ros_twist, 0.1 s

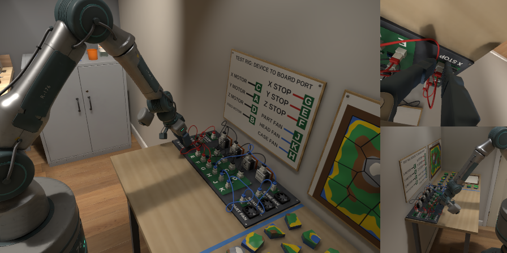R 500 419 38, 39 31 -87, -58 81 3, 18. Base. Camera 431 -500 628, 9 87 -49, 100 -8 5

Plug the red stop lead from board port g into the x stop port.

twist: {linear: {x: -0.011, y: 0.004, z: 0.017}, angular: {x: 0.00, y: 0.00, z: 0.00}}
gripper: {position: 0.018}
cmd_vel: {linear: {x: 0.000, y: 0.000}, angular: {z: 0.00}}
